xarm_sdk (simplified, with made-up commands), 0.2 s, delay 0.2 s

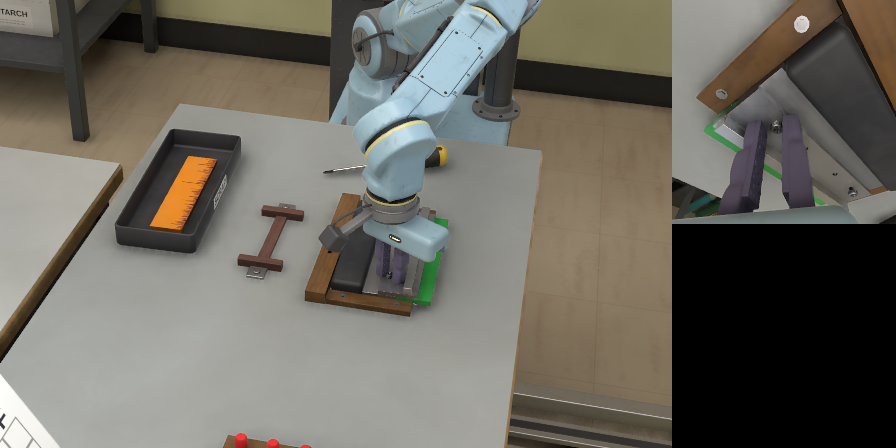R 652 98 32, 0 0 -100, -45 -89 0, 14. Camera 1795 258 903, -80 -16 -57, -21 98 3
arm.set_servo_cartesian([652.4, 98.4, 31.5, -179.8, -0.1, -26.5])
arm.set_gripper_position(170)

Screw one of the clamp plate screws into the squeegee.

arm.set_servo_cartesian([651.3, 95.8, 31.6, -179.9, -0.1, -26.3])
